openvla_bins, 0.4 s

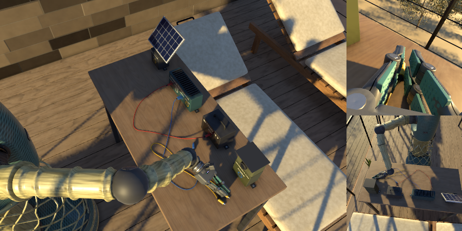R 233 350 1290, 73 68 -7, -63 62 -47, 11. Base. Camera 1277, 1 -59 -81

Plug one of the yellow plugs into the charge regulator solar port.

125 117 122 132 122 128 0 128 128 128
